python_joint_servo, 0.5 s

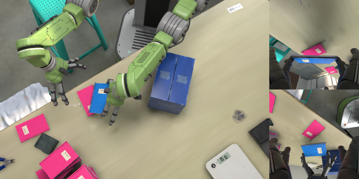R joints 16 33 60 23 135 158 -65, 625 -259 145, 6 36 -93, -99 17 0, 126, tips 18 -99 131, 18 104 128, -18 80 144, -18 -80 144. L joints -21 56 22 32 150 131 -18, 644 -102 104, -3 -31 -95, 100 5 -5, 126, tips 18 99 131, 18 -104 128, -18 -67 148, -18 72 146. Torso joints 508. Camera 926 32 1148, -31 -4 -95, -20 98 2
right.servo_j([0.282, 0.581, 1.043, 0.407, 2.358, 2.765, -1.126])
right.gripper.move(0.126)
right.move_thumb(0.018, -0.099, 0.131)
right.move_index(0.018, 0.104, 0.128)
right.move_middle(-0.018, 0.080, 0.144)
right.move_ring(-0.018, -0.080, 0.144)
left.servo_j([-0.373, 0.969, 0.382, 0.562, 2.623, 2.283, -0.309])
left.gripper.move(0.126)
left.move_thumb(0.018, 0.099, 0.131)
left.move_index(0.018, -0.104, 0.128)
left.move_middle(-0.018, -0.067, 0.148)
left.move_ring(-0.018, 0.072, 0.146)
torso.move(0.508)

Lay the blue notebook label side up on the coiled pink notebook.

right.servo_j([0.362, 0.646, 1.047, 0.286, 2.374, 2.705, -1.182])
right.move_index(0.018, 0.106, 0.126)
right.move_ring(-0.018, -0.079, 0.145)
left.servo_j([-0.527, 0.729, 0.407, 0.865, 2.554, 2.123, 0.430])
left.move_thumb(0.018, 0.099, 0.132)
left.move_middle(-0.018, -0.053, 0.151)
left.move_ring(-0.018, 0.060, 0.150)
torso.move(0.512)
